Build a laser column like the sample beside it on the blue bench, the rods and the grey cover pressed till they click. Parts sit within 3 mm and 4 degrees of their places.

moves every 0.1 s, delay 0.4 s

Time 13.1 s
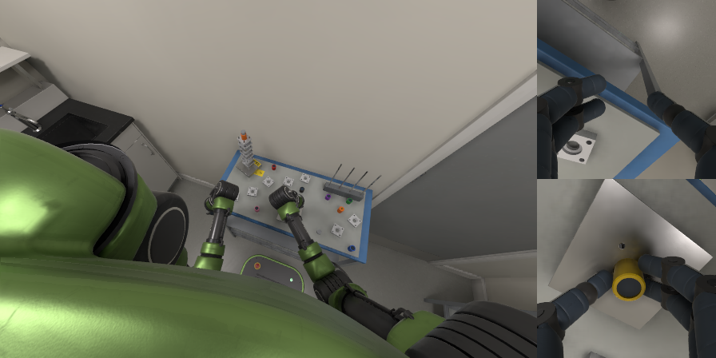C561 R528717324498600500406498466022t500480645i512519647m488519647e549656240 L442715321500600500402500482035t500527645i512475647m488475647e450654238

R500497499
R500487499
R500477500501500501500
R498476504504502504500
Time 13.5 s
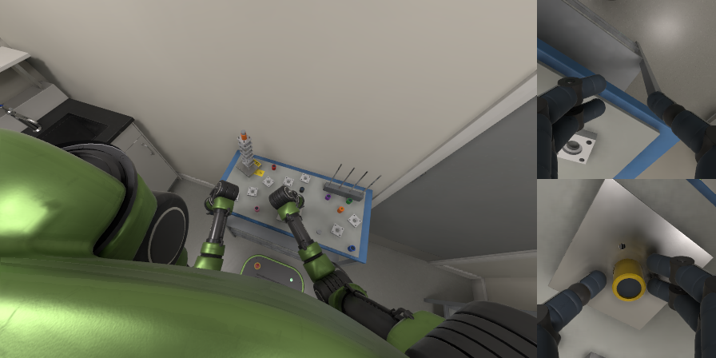C561 R528717324498600500406498466034t500474645i512525647m488525647e549656240 L442715321500600500402500482035t500527645i512475647m488475647e450654238

R496481510507505507500
R493489518511510512500
R490494525515513517500
R488497530519517522500
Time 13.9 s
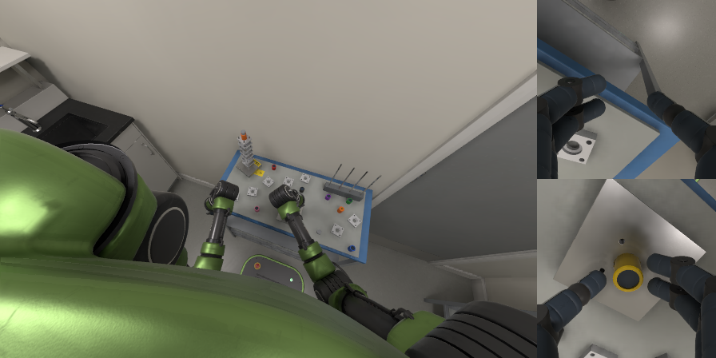C561 R528714324498600500406498466035t500474645i512525647m488526647e550656240 L442715321500600500402500482035t500527645i512475647m488475647e450654238

R488498532521519525500
R488497533522522528500
R489495532522523529500
R491492529520523530500
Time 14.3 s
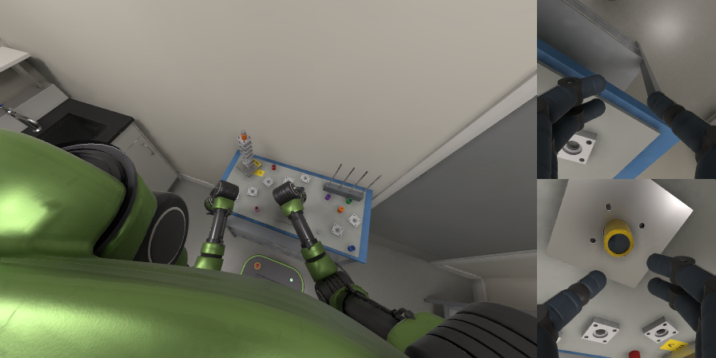C561 R525709331484598513404488475035t500474645i512525647m488526647e550656240 L442715321500600500402500482035t500527645i512475647m488475647e450654238

R493491527519524530500
R496488525518524531500
R498488522517524531500
R501487519515524532500
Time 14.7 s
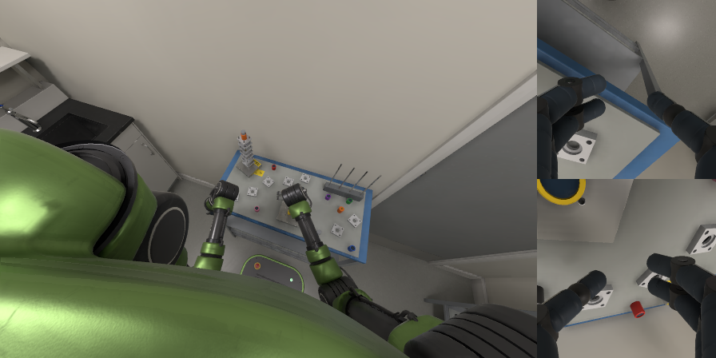C561 R520708342463583542408462492035t500474645i512525647m488526647e553657237 L442715321500600500402500482035t500527645i512475647m488475647e450654238

R504486517514524532500
R507486514513524533500
R510485512513524533500
R513486509512523534500
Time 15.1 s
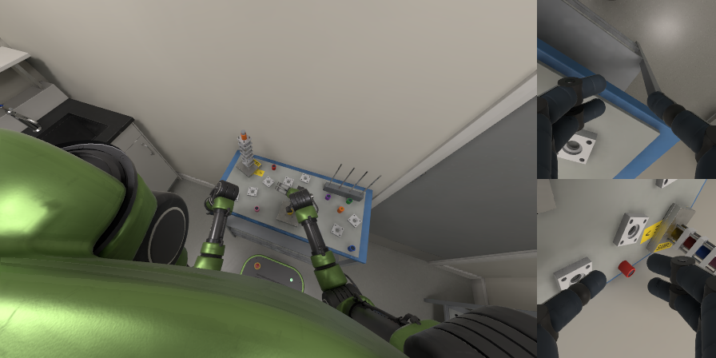C561 R518704351453557567426433505035t500474645i512526647m488526647e555657232 L442715321500600500402500482035t500527645i512475647m488475647e450654238

R515487507511523534500
R518489505510523535500
R520490503510523535500
R522492501509522535500
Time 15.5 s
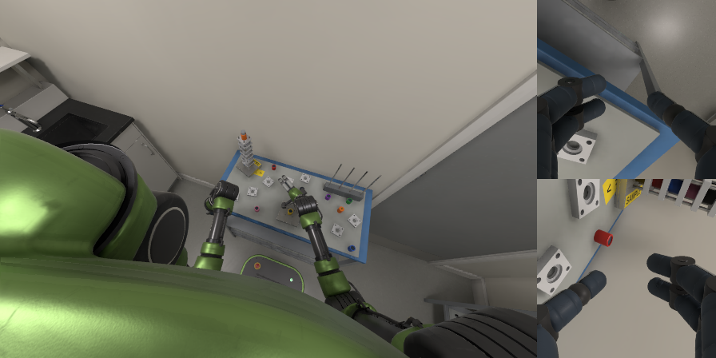C561 R520699357458529586457410510035t500474645i512526647m488526647e556657228 L442715321500600500402500482035t500527645i512475647m488475647e450654238

R524494499509521535500
R526496497509521535500
R528498496509521536500
R529499496510521536500
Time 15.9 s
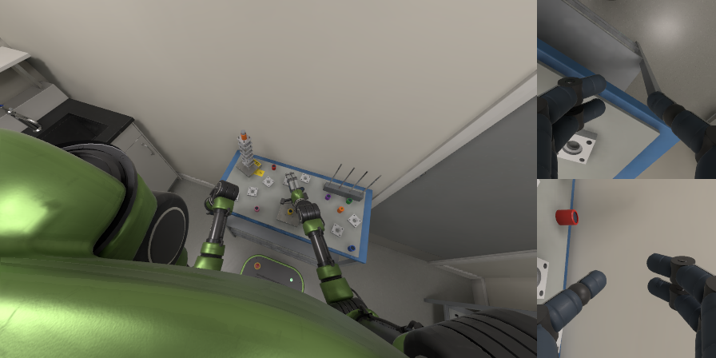C561 R526694360475505597497400505035t500474645i512526647m488526647e557657224 L442715321500600500402500482035t500527645i512475647m488475647e450654238

R530502495510521536500
R531504494510521535500
R530506493510520534500
R525506494509516528500
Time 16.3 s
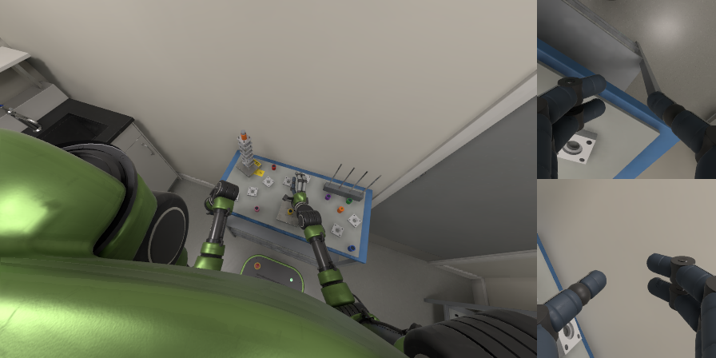C561 R535693359500491600536407492035t500474645i512526647m488526647e557657221 L442715321500600500402500482035t500527645i512475647m488475647e450654238

R520505495507513521500
R516504496506510516500
R514504496505509513500
R513504497504509512500
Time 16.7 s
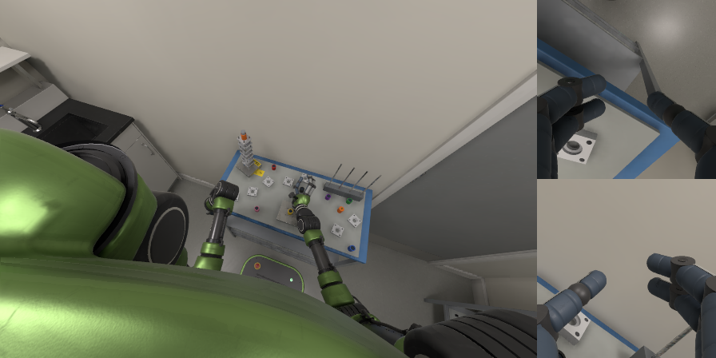C561 R545694358524486596562426473035t500474645i512526647m488526647e557657221 L442715321500600500402500482035t500527645i512475647m488475647e450654238

R517506496506511515500
R523509495509516521500
R529512494512520526500
R531513494513522528500
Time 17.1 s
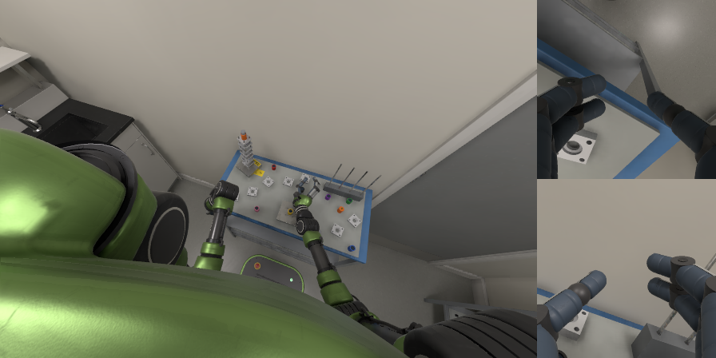C561 R552696357541486590573445459035t500474645i512526647m488526647e557657222 L442715321500600500402500482035t500527645i512475647m488475647e450654238

R529513495513522526500
R525512495512521522500
R520510496510519517500
R516508497508516513500
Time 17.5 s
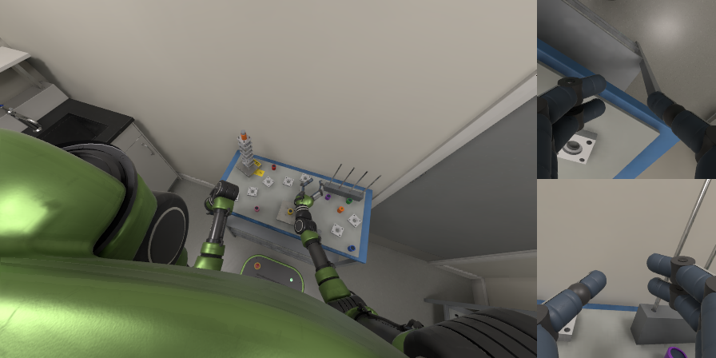C561 R560699355559490580574468441035t500474645i512526647m488526647e557657225 L442715321500600500402500482035t500527645i512475647m488475647e450654238

R511505497505512509500
hold
hold
hold
